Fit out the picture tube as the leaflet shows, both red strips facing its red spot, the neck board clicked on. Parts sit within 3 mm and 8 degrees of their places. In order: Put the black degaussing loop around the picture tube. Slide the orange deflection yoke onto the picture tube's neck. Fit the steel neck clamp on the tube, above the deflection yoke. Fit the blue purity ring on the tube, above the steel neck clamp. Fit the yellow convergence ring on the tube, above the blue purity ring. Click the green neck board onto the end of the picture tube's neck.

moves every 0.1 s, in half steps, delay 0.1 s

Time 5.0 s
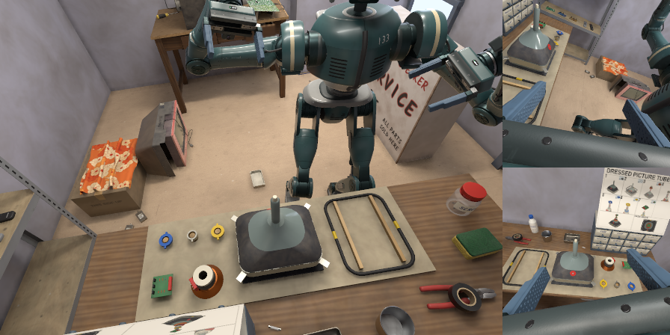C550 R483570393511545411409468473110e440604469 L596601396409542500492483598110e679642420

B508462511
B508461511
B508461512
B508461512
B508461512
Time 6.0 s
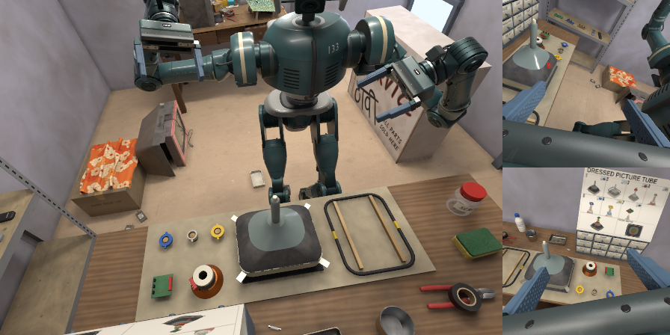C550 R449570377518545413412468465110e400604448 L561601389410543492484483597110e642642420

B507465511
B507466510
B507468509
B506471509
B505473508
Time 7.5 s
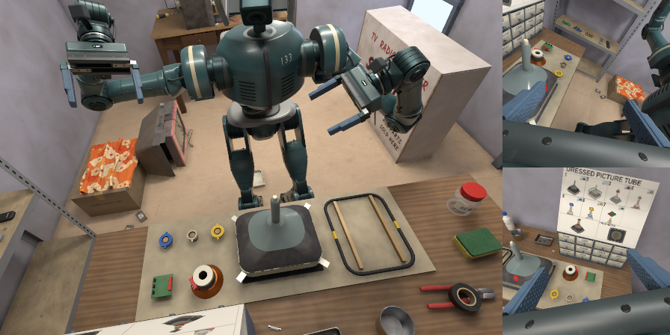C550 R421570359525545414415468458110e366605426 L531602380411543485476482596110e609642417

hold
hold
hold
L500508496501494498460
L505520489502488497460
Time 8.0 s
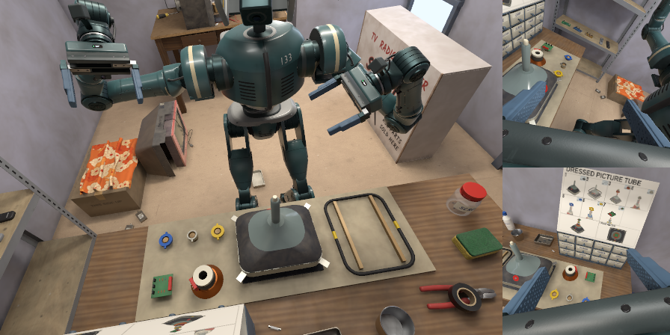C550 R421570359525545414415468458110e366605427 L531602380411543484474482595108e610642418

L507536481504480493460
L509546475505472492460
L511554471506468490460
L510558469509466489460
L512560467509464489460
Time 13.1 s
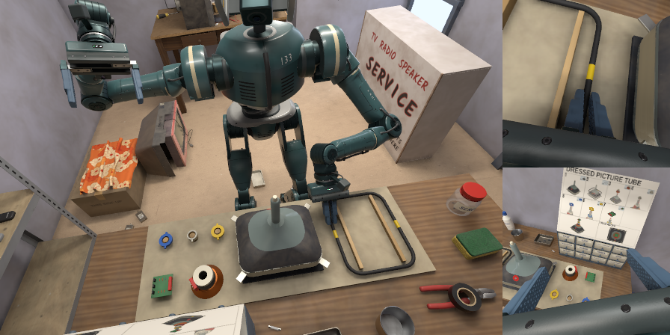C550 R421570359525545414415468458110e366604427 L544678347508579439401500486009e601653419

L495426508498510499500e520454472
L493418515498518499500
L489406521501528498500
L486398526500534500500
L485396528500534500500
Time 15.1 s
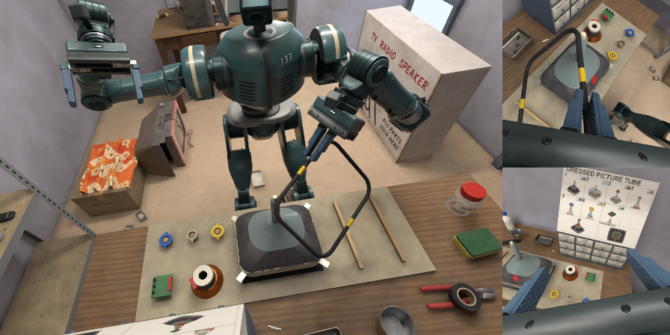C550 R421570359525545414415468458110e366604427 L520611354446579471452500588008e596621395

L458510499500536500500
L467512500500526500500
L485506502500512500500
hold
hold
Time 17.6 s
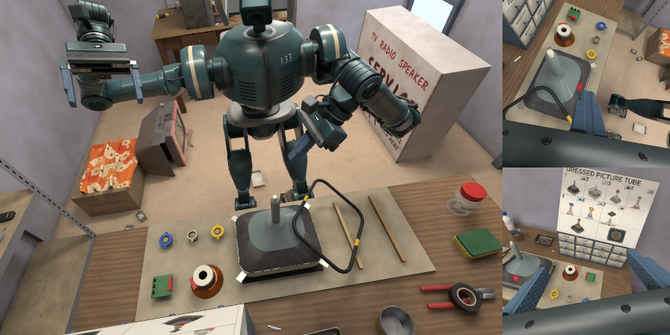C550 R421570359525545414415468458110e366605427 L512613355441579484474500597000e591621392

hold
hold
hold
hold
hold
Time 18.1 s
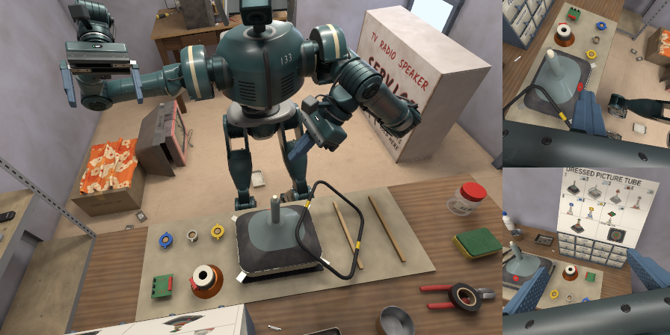C550 R421570359525545414415468458110e366605427 L512613355441579484474500597000e591621392

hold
L502506497499494502524
L505514496500488504500
L512526493498480506500
L515532491497472508500
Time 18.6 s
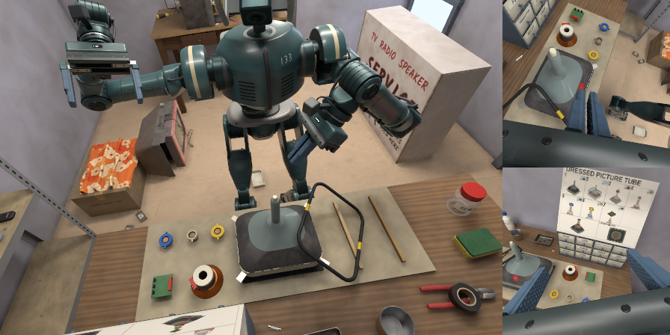C550 R421570359525545414415468458110e366605427 L513615354440578480468500595014e594624394

L516538489498466511500
L517542487497464512500
L519542486496464510500
L519542486496464510500
L517542487498464511500
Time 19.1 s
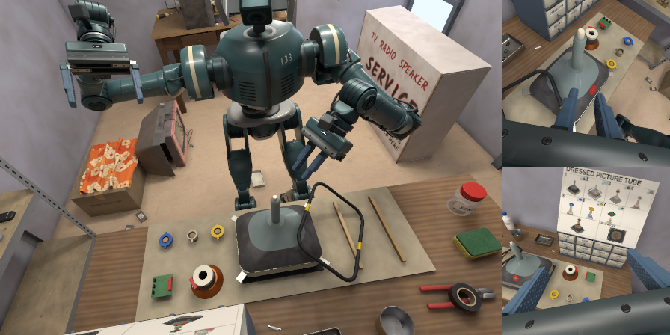C550 R421570359525545414415468458110e366605427 L518625350443571459440498580024e601634403

L519542488498464511500
L519542488495464511500
L517542487495464511500
L516540489496466510500
L515536491497468508500
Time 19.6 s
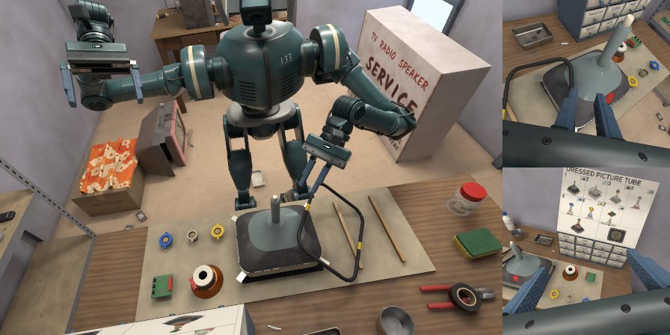C550 R421570359525545414415468458110e366605427 L523637347453564439417492555024e603644412

L512526493498476506500
L508516495500486504500
L504508498
L503502499500498500500
hold
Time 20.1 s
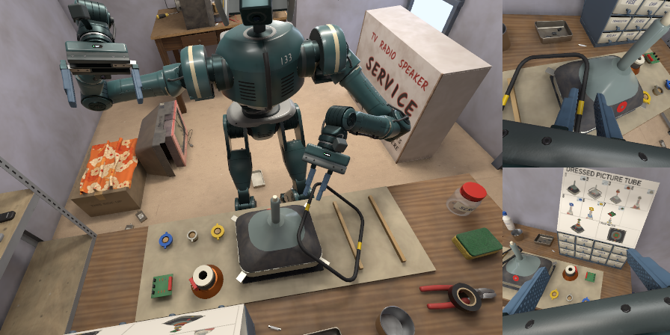C550 R421570359525545414415468458110e366605427 L525642346460562432410488542024e603648415

L500500500
L498502499
L498512499
L497524498499498502500
L496536495
L493542496499498502500
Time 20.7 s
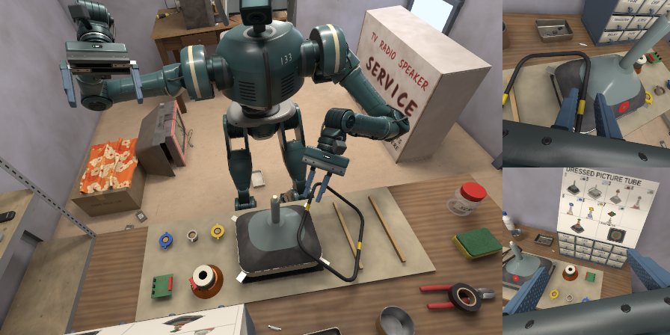C550 R421570359525545414415468458110e366605427 L525644345461561431410488541024e603649416

L495540497
L497534498
L497528498
L497522498
L497512501
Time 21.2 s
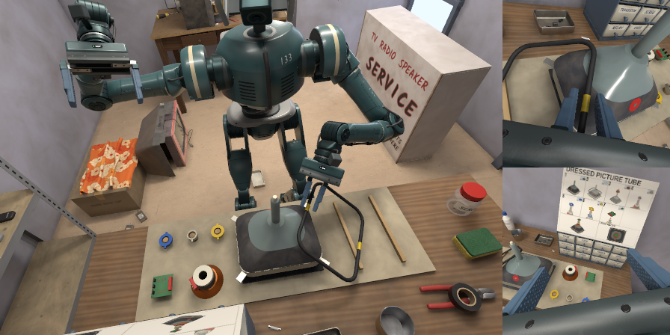C550 R421570359525545414415468458110e366605427 L523654344461561431409488540024e602653420

hold
L500500500
hold
L500500500500500500476
hold
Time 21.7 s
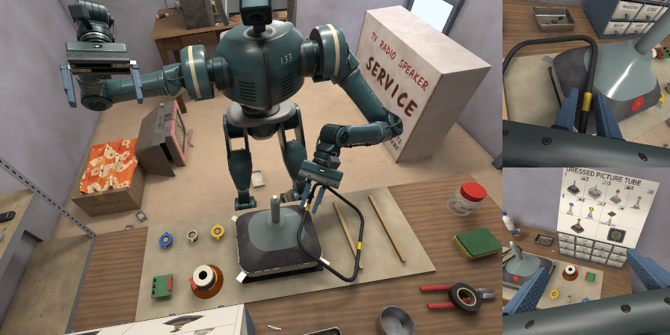C550 R421570359525545414415468458110e366605427 L523656344461561431409488540023e601654421

L500500500
hold
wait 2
L500498500
L500486500
L500472500
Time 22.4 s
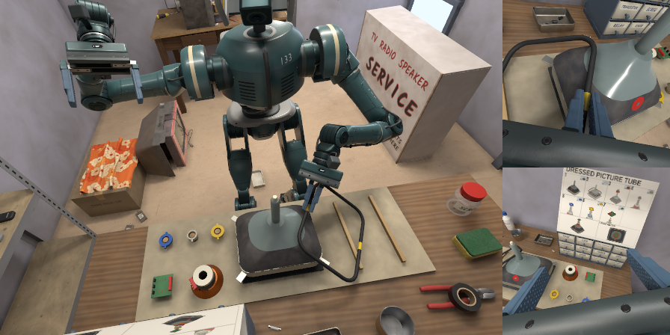C550 R421570359525545414415468458110e366605427 L523656344461561431409487540009e601654421

L500452500
L500438500498502499500
L498428499496508495500
L498420499493514493500
L497408501490522489500
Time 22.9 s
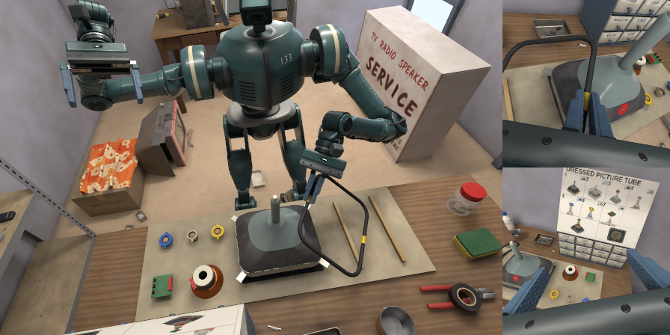C550 R421570359525545414415468458110e366605427 L523640344459560431411490544009e601646412

L497398501490528486500
L497394501489532484500
L496392500489532484500
L494392501489532484500
L496392502487532483500
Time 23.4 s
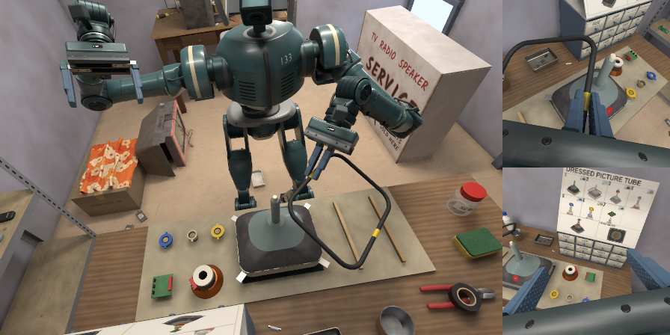C550 R421570359525545414415468458110e366605427 L522616345450561438424504565009e601632403

L493400503486532484500
L488414504488530485500
L473446509488530485500
L458480514485530486500
L442518520485530486500
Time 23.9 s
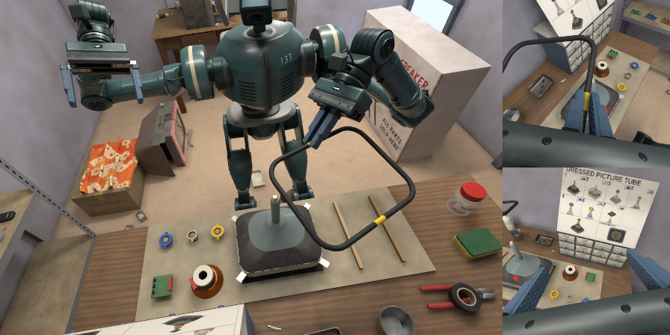C550 R421570359525545414415468458110e366605427 L517592347442563448451524584009e596614393

L432548525487532487500
L430570524486530489500e475546494
L438578522488528490500e479552499
L453574518489524491500e483546504
L465562513493518493500
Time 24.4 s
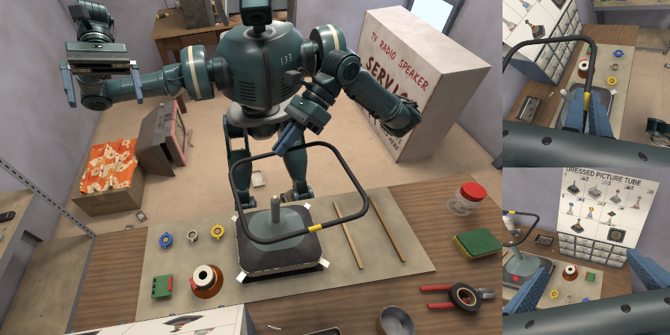C550 R421570359525545414415468458110e366604427 L502606352436563457477537590009e590622392

L477546509493512496500
L487530506
L494514501498502499500
hold
hold
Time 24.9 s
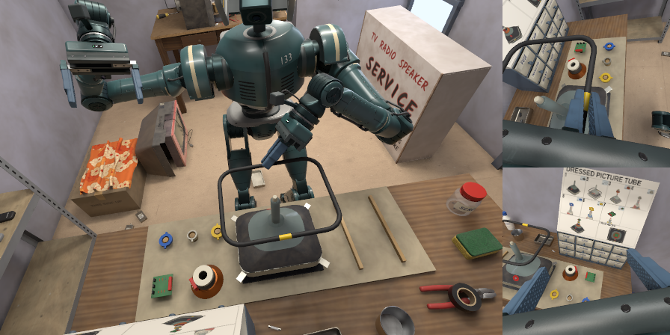C550 R421570359525545414415468458110e366605426 L496617354434564461488542590009e589628393

hold
L500510500502500501500
L501526498506500502500
L502548497515500502500
L502564497522500502500
L503584495527500503500
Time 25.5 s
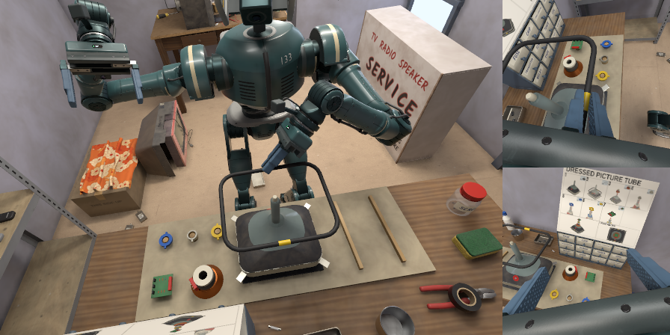C550 R421570359525545414415468458110e366605426 L496624354433566467487534593009e589633395

L503596495528500504500
L503592495528500504500
L502582497524500503500
L501566498515500502500
L501552498509500501500
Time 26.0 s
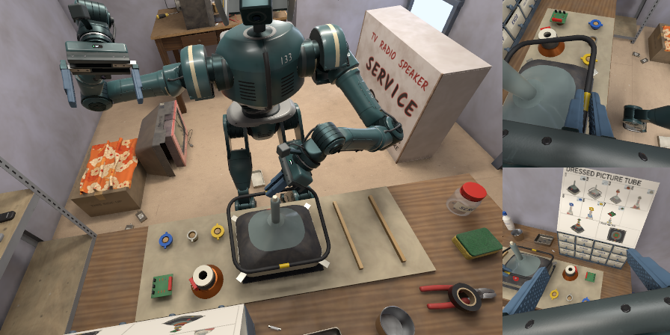C550 R421570359525545414415468458110e366605426 L496646352431570484487510599009e589642400

L501536498
L500524500
L502514501
hold
L500498500500500500500
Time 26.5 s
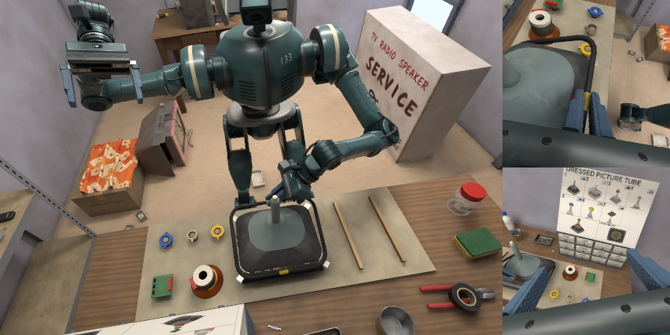C550 R421570359525545414415468458110e366605426 L496655352430570487487506599009e589646403

hold
L500498500498500499508
L500500500494500498500
L500502500487500499500
L501508503478500498500
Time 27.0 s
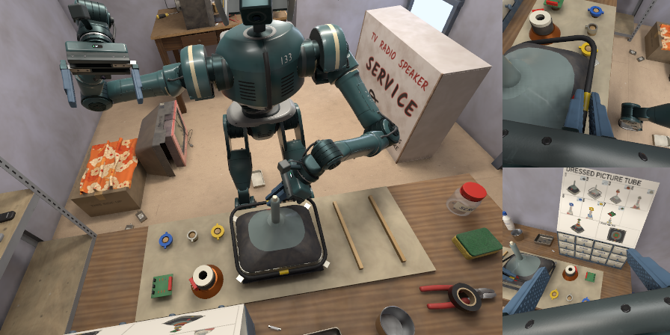C550 R421570359525545414415468458110e366605426 L496655352431571486487507599009e589646403

L500510504472500496500
L498512506467500496500
L498512506464502496500
L498512506464502496500
L498510506463500495500
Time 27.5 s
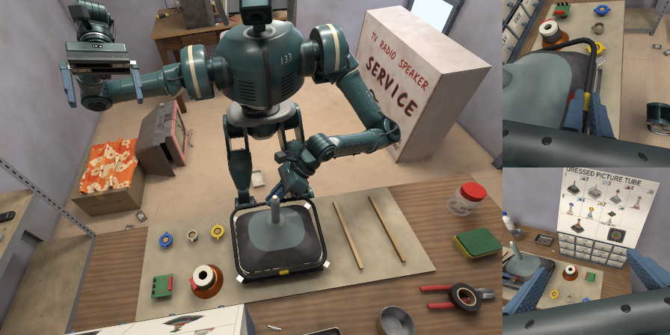C550 R421570359525545414415468458110e366605426 L496658353433566467488534593010e593649408

L498512506464500494500
L498512506465500495500
L501514506464502496500
L500514507463502495500
L498516506463500495500
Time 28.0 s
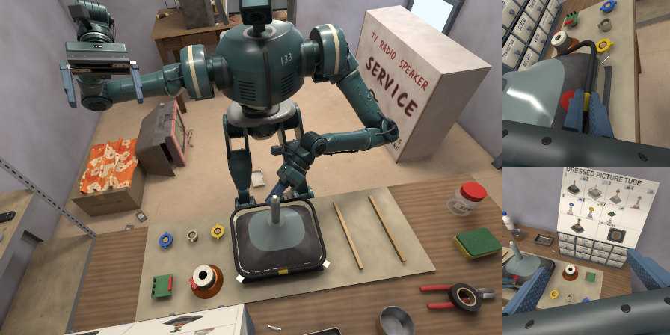C550 R421570359525545414415468458110e366605426 L496661355435555447490563577010e596655416

L497518505463500495500e493542548
L497518505467502496500e469564571
L493516507473502497500e429592604
L497520505479500496500e412586612
L500518504485500498500e430556588
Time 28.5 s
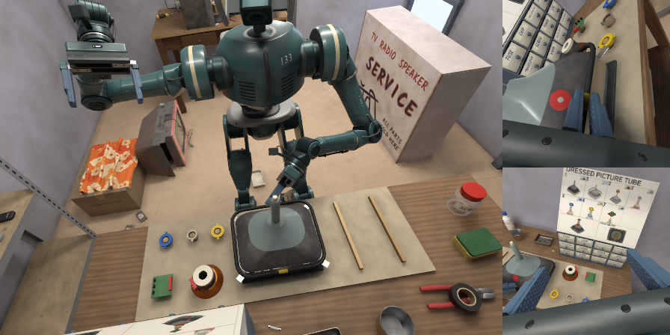C550 R421570359525545414415468458110e366604427 L496666356437538432493584554010e589670434

L500512504491502499500e462526549
hold
hold
hold
L499500502500500500516
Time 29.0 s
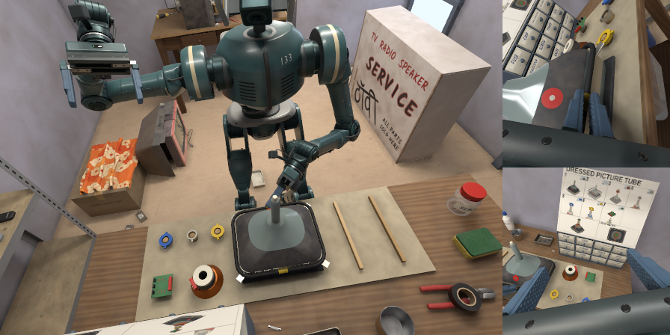C550 R421570359525545414415468458110e366604427 L496669356438533429494588546010e579678446

hold
hold
hold
hold
hold
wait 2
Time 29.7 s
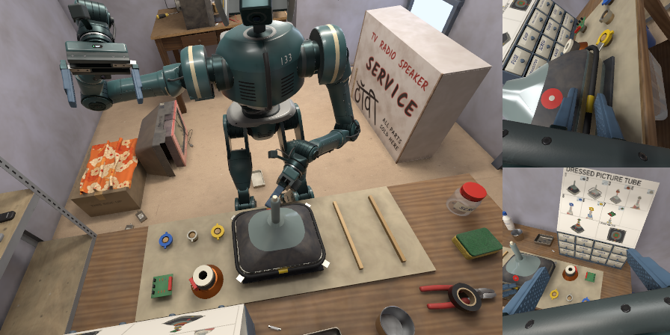C550 R421570359525545414415468458110e366604427 L496669356438533429494588546026e579678446

R505514492502496501464 L498492515e487506517
R511532483504488500500 L497482531e468514539
R518556469507480500500 L502474542503498502500e461516551
R522576457511474502500 L515472543510496504500e465512551
R527590451512470503500 L537476531517492506500e486504534
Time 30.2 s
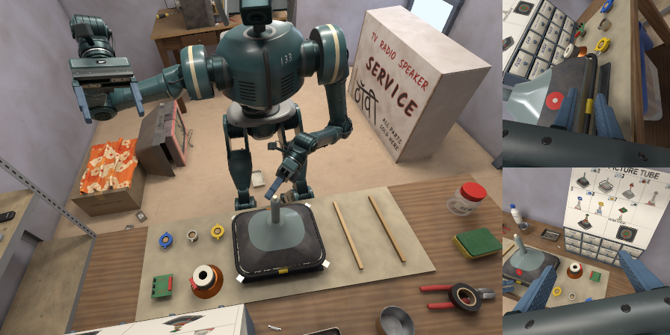C550 R424579354534549420420470448084e367611422 L496665363438534429493587548026e574680453

R528594449512468503500 L559482516524488511500e510498514
R531594448512468503500 L574484507530486512500e523496501
R529592450512470503500 L579484506532486513500
R528592449512470503500 L581482504532484513500
R528594449511468502500 L581482504532484513500
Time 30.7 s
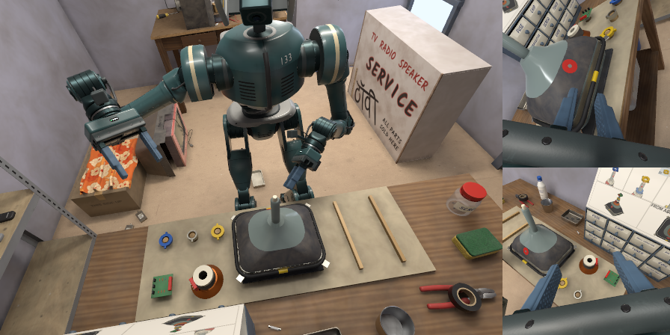C550 R432604341554559439440476424074e373627415 L514660367442545432478571566026e576680457

R527594451511468502500 L581484504532484513500
R528594452512468503500 L582484505532484513500e530488483
R528592452512468503500 L581484507532484513500e529488481
R527592451512470503500 L579484506532484513500e533486478
R527592451511470502500 L579484506532484513500e534482477
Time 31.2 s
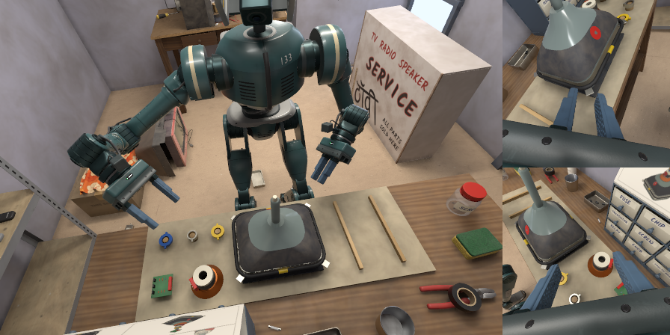C550 R440630327567566466467484407074e380635406 L536655369445558440460545580026e585677453

R527590451511468502500 L579482506532484513500e534480477
R527592451512468503500 L579482506532486513500e534478477
R527592451511470505500 L579484506532486513500e550468485
R525586454510472504500 L576484508530486512500e572454498
R521578459509476501500 L568484508527486510500e577446509
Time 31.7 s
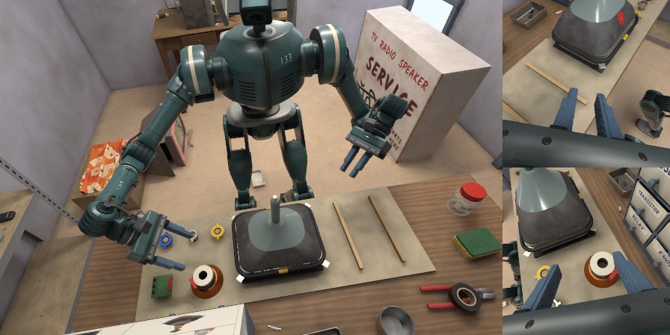C550 R447655314571570495497495400074e396639390 L558651371444567451445514582026e595671448

R517558470506482502500 L550488503519490507500e557456510
R510538480503488502500 L532492502513494506500e535470508
R504518490 L515496502
hold
hold
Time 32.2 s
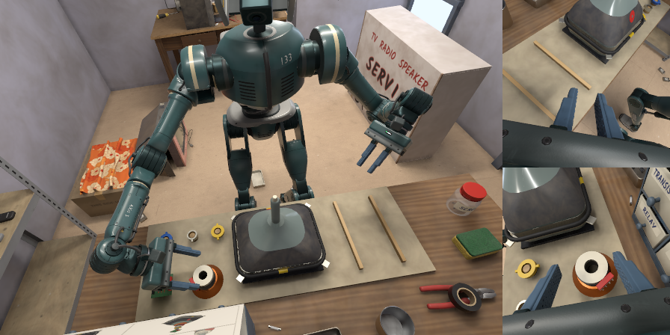C550 R451666308571571507510500401074e409635379 L568648372444570457439500579026e608661450

hold
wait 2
R508502498500498500500
R518506495500494500500
R518516495
R509524496502498501500
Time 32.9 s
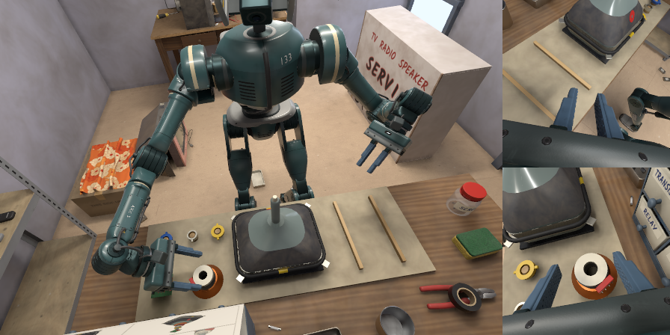C550 R453667307570571508512499401074e412635378 L567648372444570457439500579026e608661450

R503532499
R500530500
R500528500
R500522500
R500512500
